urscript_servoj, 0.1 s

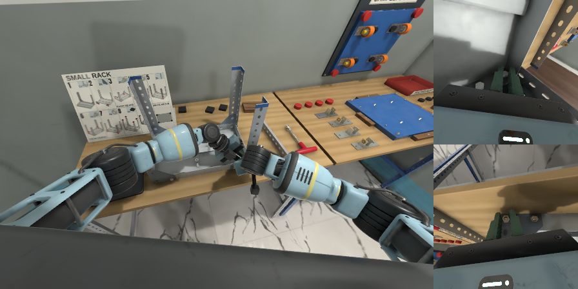R joints 67 24 -74 100 27 -87 50, 512 -93 22, 47 -6 -88, -28 94 -21, 18. L joints 78 9 -80 57 106 -49 -142, 545 -79 25, -3 -73 -68, 20 -67 72, 12. Torso joints 477. Base. Head 5 49. Camera 143 6 575, 66 5 -75, 8 -100 0
servoj([1.1692, 0.4164, -1.2841, 1.7454, 0.4716, -1.5233, 0.8653]) # right
rq_move(213) # right
servoj([1.3627, 0.1633, -1.4050, 0.9921, 1.8528, -0.8583, -2.4703]) # left
rq_move(228) # left
set_torso([0.477])
set_base([0.000, 0.000, 0.0000])
set_head([0.0807, 0.8502])

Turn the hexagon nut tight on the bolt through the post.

servoj([1.2204, 0.2934, -1.4249, 1.6623, 0.3004, -1.7343, 0.8668]) # right
servoj([1.3623, 0.1662, -1.4033, 0.9962, 1.8554, -0.8607, -2.4706]) # left
rq_move(255) # left
set_head([0.0818, 0.8502])
